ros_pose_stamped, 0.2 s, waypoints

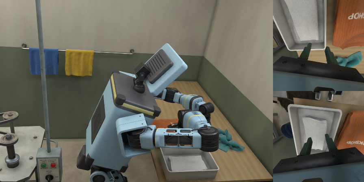R 365 -69 985, 4 0 -100, -31 95 -1, 44. L 527 -9 987, 4 -5 -100, 30 95 -3, 47. Base. Camera -203 -1215 1981, 19 86 -47, 98 -16 11
right_pose: {position: {x: 0.3647, y: -0.0691, z: 0.9851}, orientation: {x: -0.157, y: 0.987, z: -0.004, w: 0.019}}
right_gripper: {position: 0.0444}
left_pose: {position: {x: 0.5270, y: -0.0093, z: 0.9870}, orientation: {x: 0.152, y: 0.988, z: -0.021, w: 0.024}}
left_gripper: {position: 0.0467}
base: {forward: 0.0000, left: 0.0000, turn_left: 0.000}

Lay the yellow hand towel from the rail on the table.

right_pose: {position: {x: 0.3721, y: -0.0799, z: 0.9921}, orientation: {x: -0.230, y: 0.973, z: 0.001, w: 0.027}}
right_gripper: {position: 0.0474}
left_pose: {position: {x: 0.5264, y: 0.0087, z: 0.9940}, orientation: {x: 0.225, y: 0.974, z: -0.019, w: 0.031}}
base: {forward: 0.0000, left: 0.0001, turn_left: 0.000}
